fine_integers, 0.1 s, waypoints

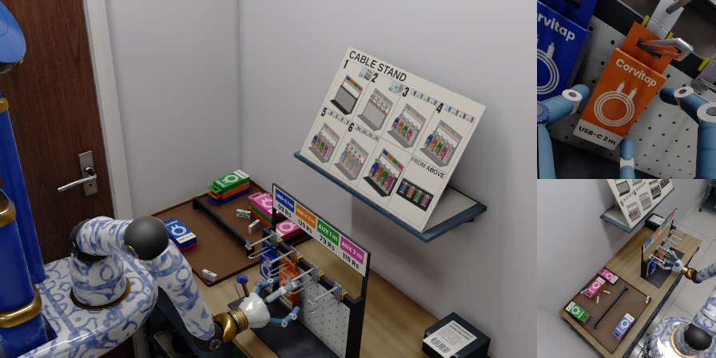R 427 -356 116, 100 -1 2, -1 -100 0, 88, tips 0 -56 146, 44 26 147, -43 26 147. Base. Camera -404 -1342 1290, 51 67 -54, 79 -61 0
42682,-35597,11633,21911,-107,22442,8838,0,-5555,14645,4383,2589,14670,-4300,2574,14661,0,0,0

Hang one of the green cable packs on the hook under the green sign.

40784,-35522,11673,21936,-197,22406,8957,0,-5391,14698,4639,2673,14670,-4649,2656,14662,4,0,0
